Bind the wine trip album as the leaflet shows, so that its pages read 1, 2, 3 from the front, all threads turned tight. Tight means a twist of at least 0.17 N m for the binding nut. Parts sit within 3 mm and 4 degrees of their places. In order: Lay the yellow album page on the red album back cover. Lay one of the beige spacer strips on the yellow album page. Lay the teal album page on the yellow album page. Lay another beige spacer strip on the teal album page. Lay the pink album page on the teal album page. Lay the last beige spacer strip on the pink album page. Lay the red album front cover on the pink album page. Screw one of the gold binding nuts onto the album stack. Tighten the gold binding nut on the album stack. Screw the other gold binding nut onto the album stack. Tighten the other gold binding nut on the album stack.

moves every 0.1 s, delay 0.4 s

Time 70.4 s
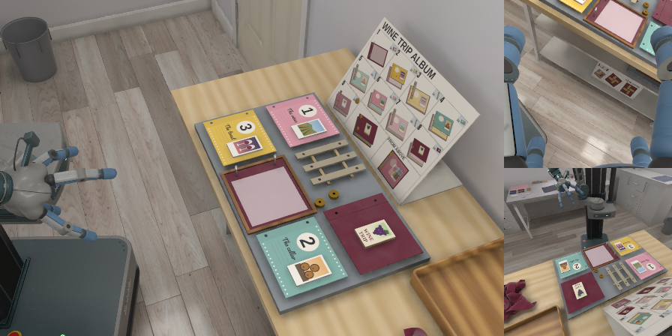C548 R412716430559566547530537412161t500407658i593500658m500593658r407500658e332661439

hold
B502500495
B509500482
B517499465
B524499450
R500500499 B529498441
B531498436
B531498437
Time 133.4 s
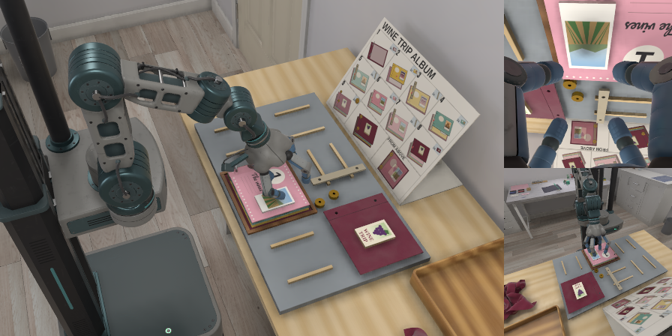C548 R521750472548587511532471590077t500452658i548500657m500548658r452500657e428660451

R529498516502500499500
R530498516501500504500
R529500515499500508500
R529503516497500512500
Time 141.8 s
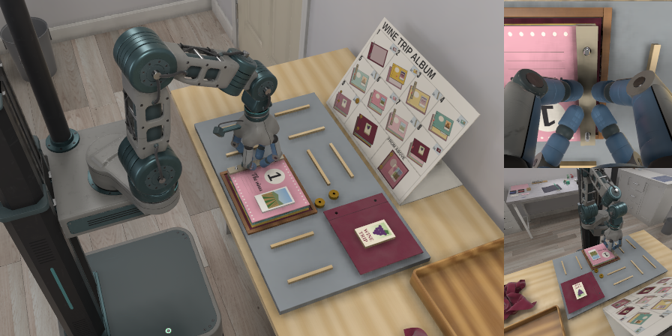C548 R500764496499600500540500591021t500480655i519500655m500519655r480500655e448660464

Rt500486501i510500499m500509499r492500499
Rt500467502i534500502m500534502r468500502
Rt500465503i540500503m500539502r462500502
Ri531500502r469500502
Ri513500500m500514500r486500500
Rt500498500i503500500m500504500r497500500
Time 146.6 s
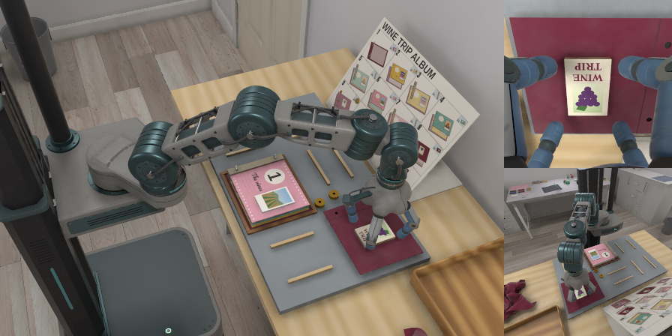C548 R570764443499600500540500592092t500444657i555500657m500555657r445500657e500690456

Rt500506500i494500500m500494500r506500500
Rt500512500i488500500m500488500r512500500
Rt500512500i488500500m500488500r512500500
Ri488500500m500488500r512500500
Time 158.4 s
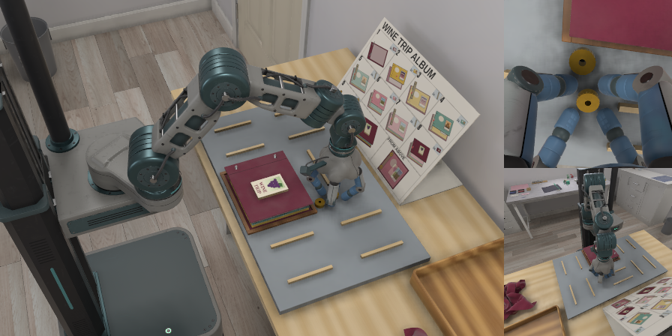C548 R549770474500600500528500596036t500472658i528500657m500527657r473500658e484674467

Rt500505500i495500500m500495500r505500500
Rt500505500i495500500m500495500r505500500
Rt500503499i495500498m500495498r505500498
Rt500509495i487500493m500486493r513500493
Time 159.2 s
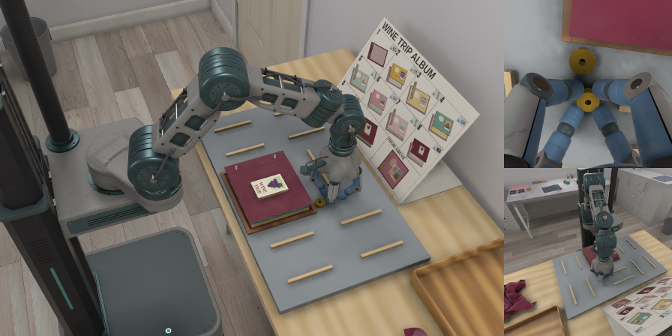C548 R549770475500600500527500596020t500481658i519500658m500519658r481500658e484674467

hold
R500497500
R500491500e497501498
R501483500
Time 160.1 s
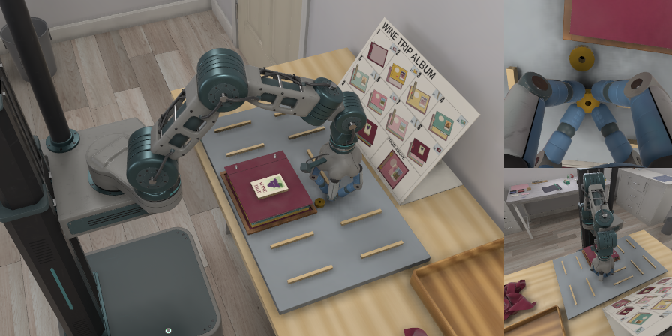C548 R549765475500600501528499596018t500482657i518500657m500518657r482500657e482673466

R470488523500459500500
R467496525500456500500
R466500526500453501500
R466500525500452501500
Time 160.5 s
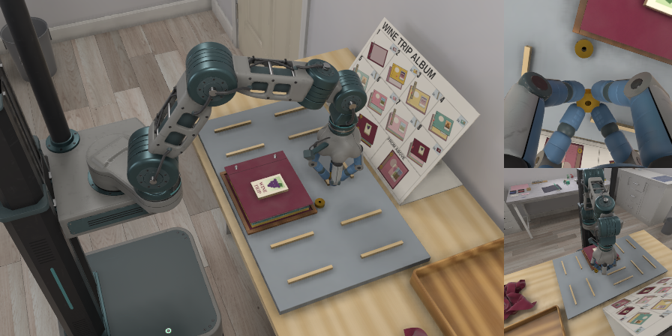C548 R545752477500600501497499600018t500482657i518500657m500518657r482500657e474668467

R466500525500452500500
R467500524500452500500
R470500522500454501500
R476500518500458501500
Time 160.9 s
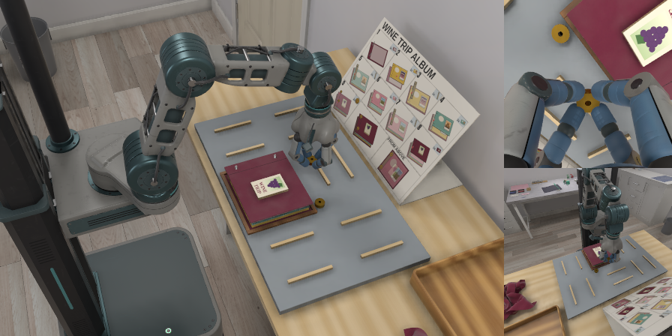C548 R531750488500600500436500577018t500482657i518500657m500518657r482500657e464664467

R482500513500462500500
R488500509501466500500
R493500505501476501500
R497500502500489501500
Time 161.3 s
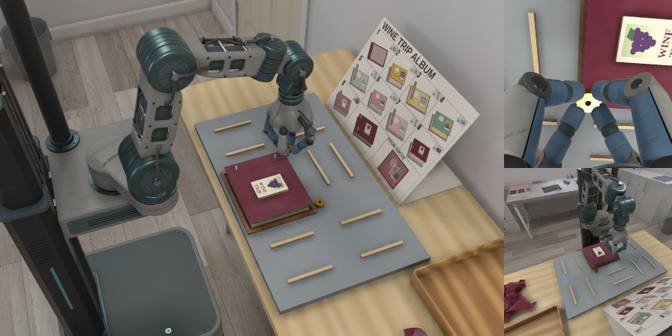C548 R518750497500600500402500519018t500482657i518500657m500518657r482500657e456662467

R499500501
hold
hold
R500509500500497500500
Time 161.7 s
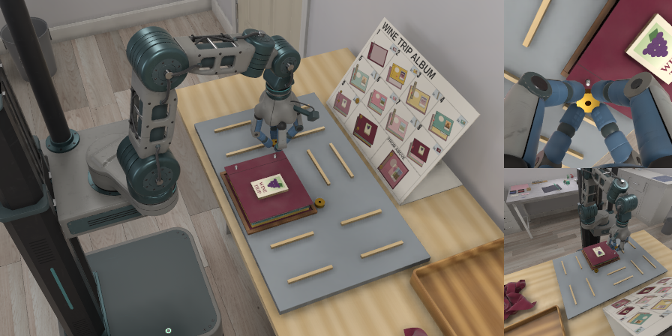C548 R513750501500600500402500478018t500482657i518500657m500518657r482500657e454662467

R500518500500494499500
R500520500500493499500
R500517500500494499500
R500511500
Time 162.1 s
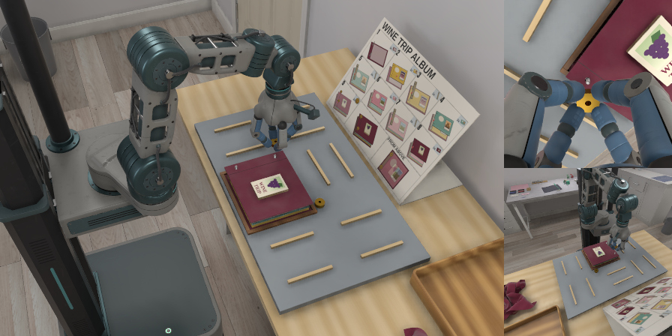C548 R513751501499600500403499475018t500482657i518500657m500518657r482500657e454662467

R500505500
R500503500
R500503500
R500504500
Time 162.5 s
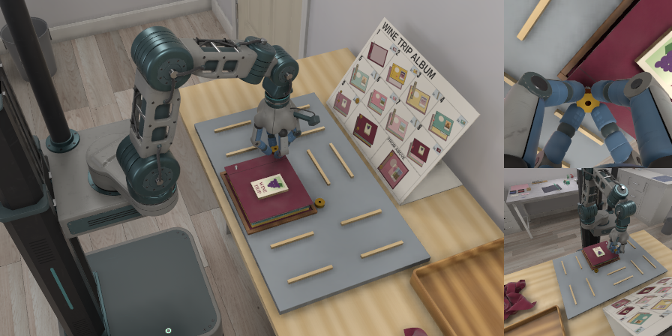C548 R513759501500600500406500466018t500482657i518500657m500518657r482500657e456663468

R500503500
R500502500
hold
hold
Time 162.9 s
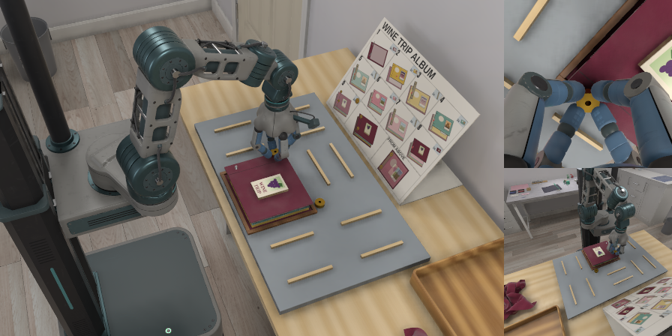C548 R513760501500600500406500466018t500482657i518500657m500518657r482500657e456663469

R500500500500523500500t500514492i476500485m500475485r523500486
R500500500500547500500t500515492i475500485m500475484r524500486
R500500501501557500500e501503498
R500500501501558500500
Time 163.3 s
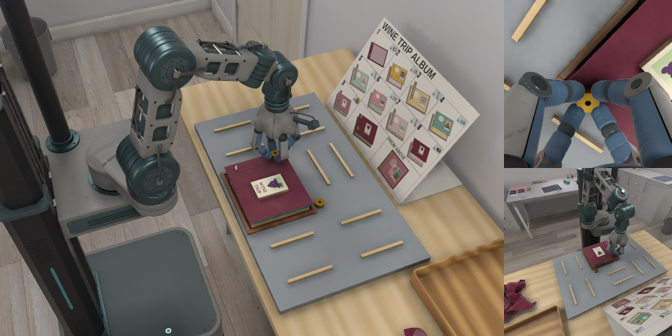C548 R513761501500600500406500467018t500482657i518500657m500518657r482500657e457663469

R500500500500558500500
R501500500500558500500
R501500500500558500500
R500500500500558500500
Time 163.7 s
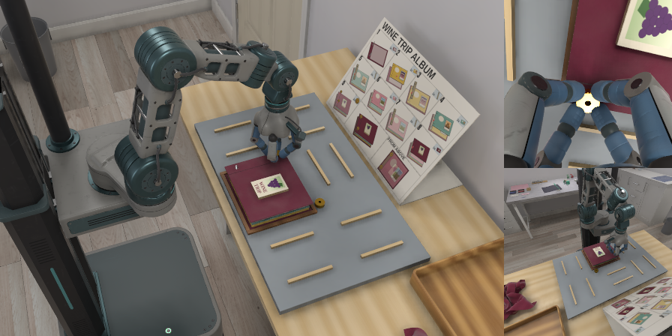C548 R513761501500600500409500540018t500482656i518500657m500518657r482500657e457663468

R500500500500558500500
R500500500501558500500
R500500500501558500500
R500500500500558501500
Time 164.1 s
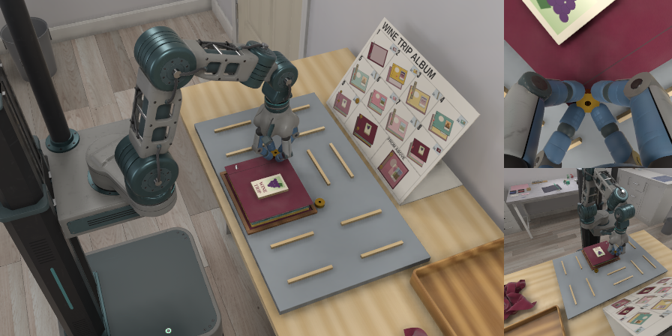C548 R513761501501600500470500596018t500482656i518500657m500518657r482500657e457663469

R500500500500558501500
R500500500500557500500
R500500500500557500500e500501498
R500500500501558500500
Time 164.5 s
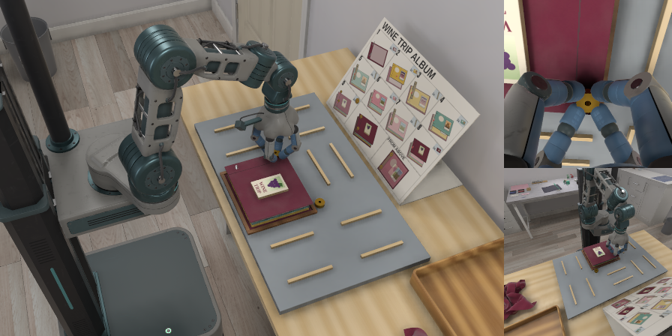C548 R513761501500600500553500585018t500482656i518500657m500518657r482500657e457662469

R500500500501558500500
R500500500500558500500
R500500500500558500500
R500500500501558500500
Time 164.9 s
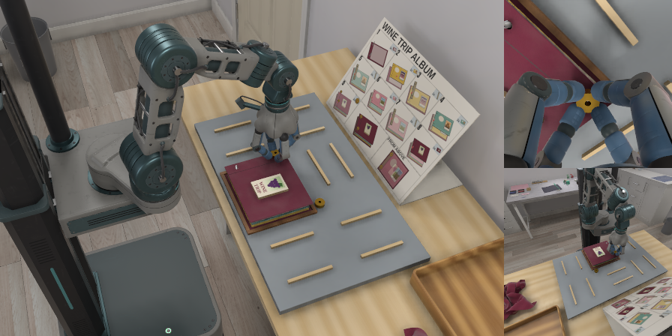C548 R513761501500600500596500527018t500482656i518500657m500518657r482500657e457662470

R500500500501558500500
R500500500500558500500
R500500500500558500500
R500500500500558500500
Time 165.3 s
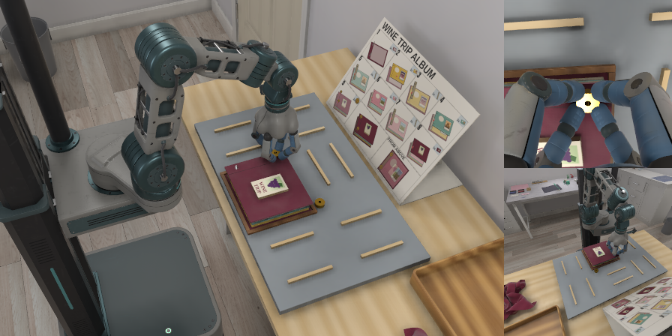C548 R513761501500600500577500436018t500482656i518500657m500518657r482500657e457661470

R500500500500558500500
R500500500500558500500e500501500
R500500500500558500500
R500500500501554500500
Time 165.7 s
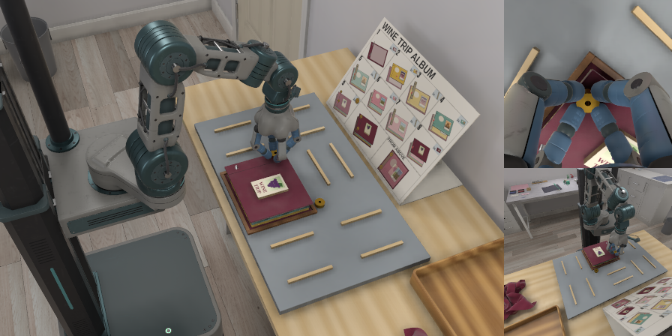C548 R513761501500600500503500400018t500482656i518500657m500518657r482500657e457661471

R500500501500534500500
R500500500500513500500
hold
hold
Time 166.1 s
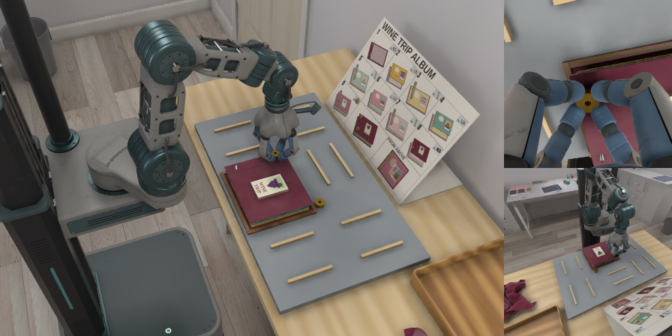C548 R513761501500600500428500431018t500482656i518500657m500518657r482500657e457661472

R500500500500499500500t500511495i481500489m500481490r519500490
R500500500500498500500t500504498i493500497m500493497r507500497
R500500500500497500500t500499500i501500500m500501500r499500500
R500499500500497500500t500497500i503500500m500503500r497500500
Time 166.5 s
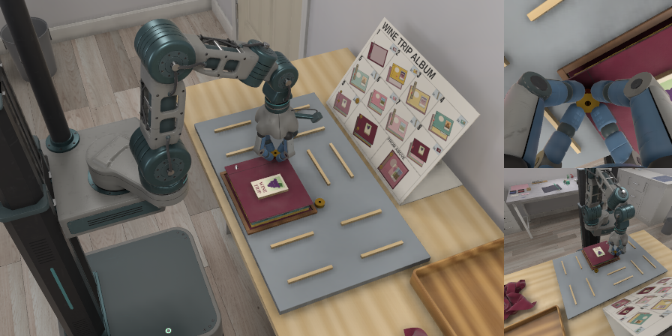C548 R513761501500600500420500440018t500482656i518500657m500518657r482500657e457661472

R500499500500497500500t500495500i505500500m500505500r495500500
R500498500500493500500t500492500i509500500m500508500r491500500
R500498500500474500500i507500500r493500500
R500498500500455500500
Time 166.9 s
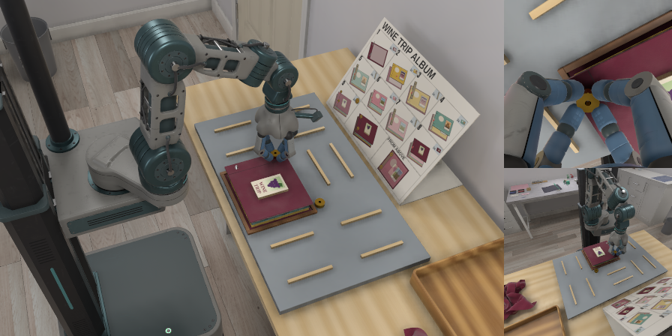C548 R513761501500600500422500437022t500480657i520500657m500520657r480500657e457661472

R500499501500446500500
R500500500500444500500
R500500500500444500500
R500500500500444500500
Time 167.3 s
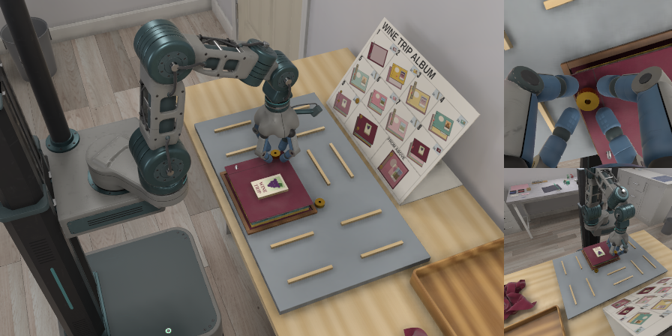C548 R513760501500600500450500414037t500472657i528500657m500527657r472500657e456661471

R500500500500444499500
R500500500500444499500
R500500500500444500500
R501500500500444500500
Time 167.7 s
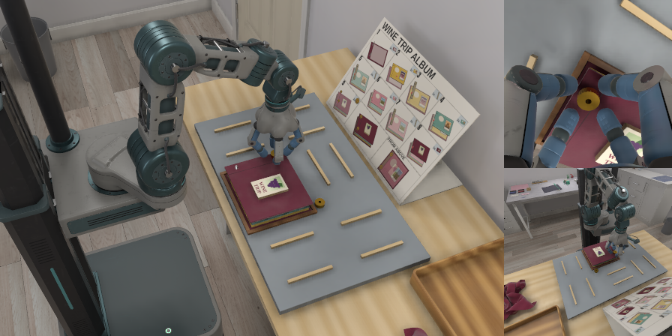C548 R513760501500600500529500404038t500472657i528500657m500528657r472500657e457661471

R500500500500444500500
R499500500499444500500
R500500500499444500500e501503497
R501500500500444500500
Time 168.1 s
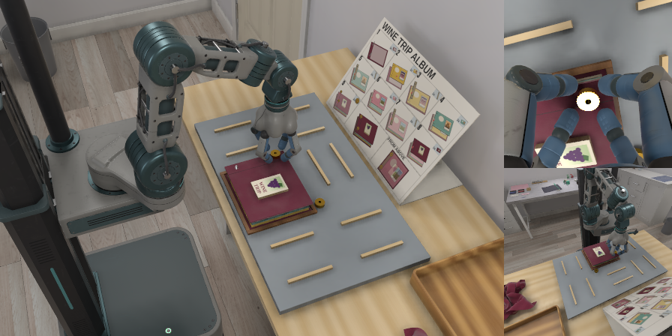C548 R513760501500600500590500457038t500472657i528500657m500528657r472500657e457661470

R500500499500444500500
R500500500500444500500
R500500501500444500500
R499500500500444500500
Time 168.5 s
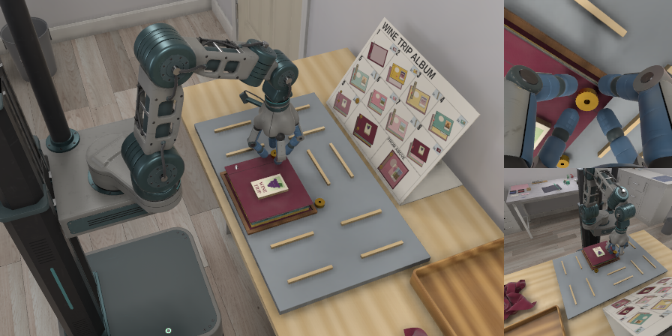C548 R513760501500600500593500538038t500472657i528500657m500528657r472500657e457662469

R500500500499444500500
R500500500499444499500
R500500500500444499500
R500500500500444500500
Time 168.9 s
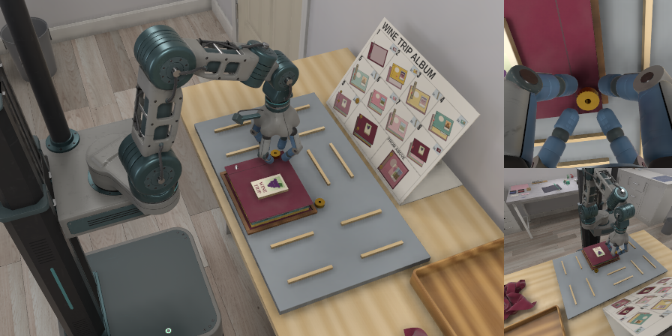C548 R513760501500600501535499594038t500472657i528500657m500528657r472500657e457662469

R500500500500444500500
R500500500500444500500
R500499500500444499500
R500500500499444499500
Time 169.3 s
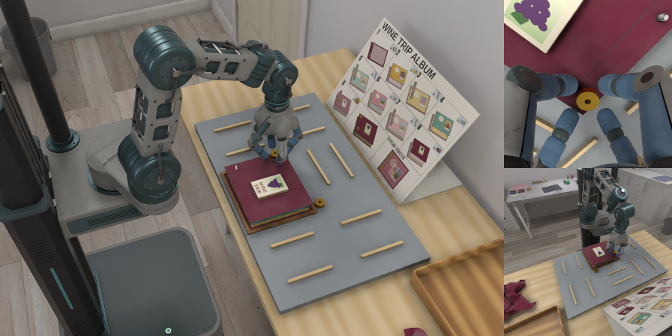C548 R513760501500600500454500589038t500472657i528500657m500528657r472500657e457662469

R500500500499444500500
R500500500500447500500
R500500500500460500500
R499500500500476500500
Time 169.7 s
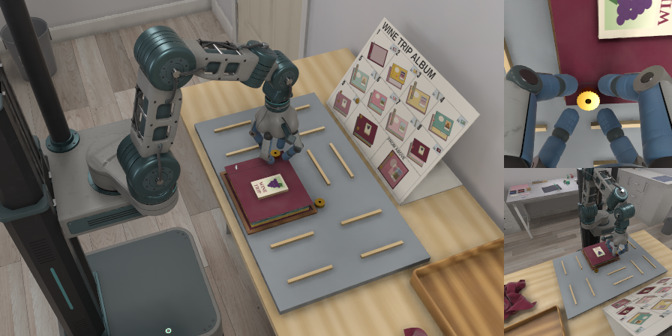C548 R513760501500600501407500536038t500472657i528500657m500528657r472500657e457662469

R500500501500489500500
hold
hold
hold
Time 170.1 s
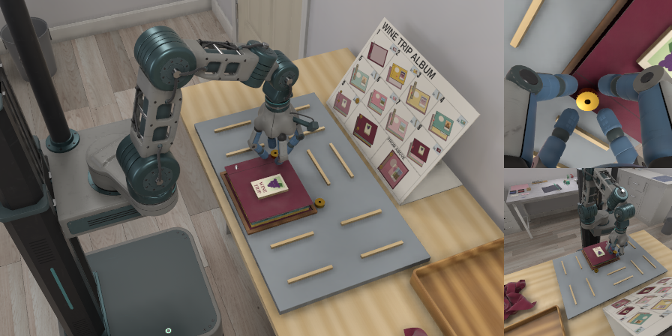C548 R513760501500600500405500468038t500472657i528500657m500528657r472500657e457663469

R500501500t500504500i496500500m500496500r504500500
R500503500500502500500
R500502500500503500500m500496500r504500500
Rt500504500i496500500m500496500r504500500
R500500500500502500500i496500500m500496500r504500500
R500500500500503500500t500504500i496500500m500496500r504500500
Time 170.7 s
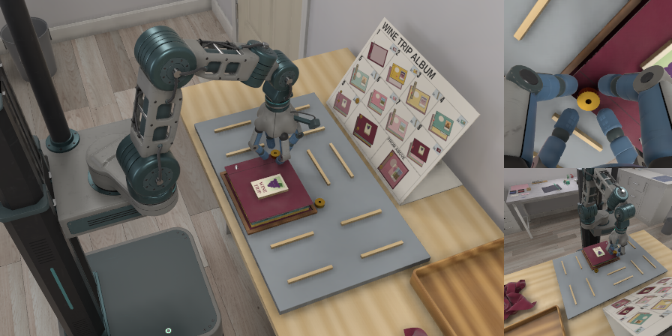C548 R513761501500600500406500466035t500473657i527500657m500527657r473500657e457663469

R500500500500503500500t500504500i496500500m500496500r504500500
R500500500500502500500i496500500m500498500r504500500
R500500500500503500500t500499500i501500500m500501500r502500500
R500500500500508500500t500505497i491500495m500490495r509500495e499503497
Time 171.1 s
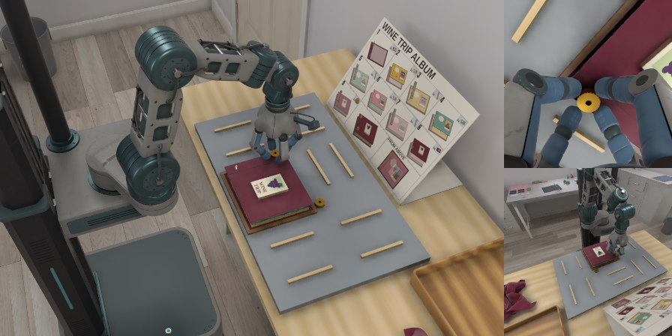C548 R513761501500600500405500469025t500478657i522500657m500522657r478500657e457663469

R500500500500526500500t500512494i481500490m500479490r519500490
R499500499500545500500t500517491i473500484m500473484r526500484
R500500500500555500500i476500486m500476486
R500499500500557500500t500515492
